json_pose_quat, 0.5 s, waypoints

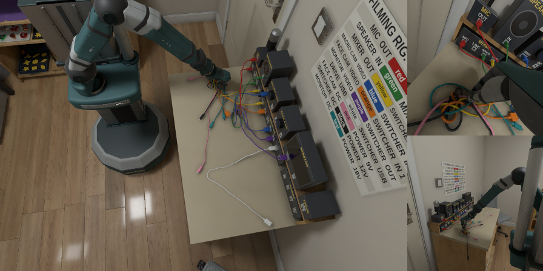R 98 583 32, -10 2 -99, 23 97 0, 0, tips 15 45 125, 16 54 126, 6 45 63. Base. Camera 737 352 996, -37 10 -92, 17 98 4
{"arm": {"position": [0.098, 0.583, 0.032], "rotation": [0.051, -0.118, -0.992, -0.004], "gripper": 0.000, "thumb": [0.015, 0.045, 0.125], "index": [0.016, 0.054, 0.126], "middle": [0.006, 0.045, 0.063]}, "base": [0.000, 0.000, 0.000]}

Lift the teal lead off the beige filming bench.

{"arm": {"position": [0.128, 0.589, 0.065], "rotation": [0.051, -0.142, -0.989, -0.006], "thumb": [0.015, 0.034, 0.125], "index": [0.016, 0.061, 0.125], "middle": [0.006, 0.044, 0.069]}}
